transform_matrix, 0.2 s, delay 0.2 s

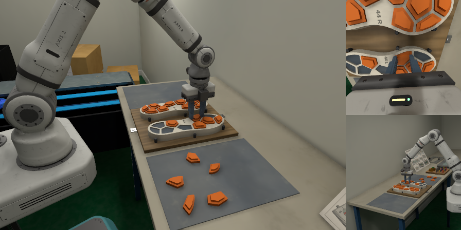R 548 -139 43, 1 1 -100, 97 -25 1, 33. Base. Camera 27 -656 456, 54 68 -50, 79 -61 2
matrix: 0.252 0.968 0.009 0.548 0.968 -0.252 0.009 -0.139 0.011 0.006 -1.000 0.043; gripper: 0.033
base: 0.000 0.000 0.000

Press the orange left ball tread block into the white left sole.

matrix: 0.252 0.968 0.004 0.549 0.968 -0.252 0.006 -0.141 0.006 0.002 -1.000 0.026; gripper: 0.028
base: 0.000 0.000 -0.001
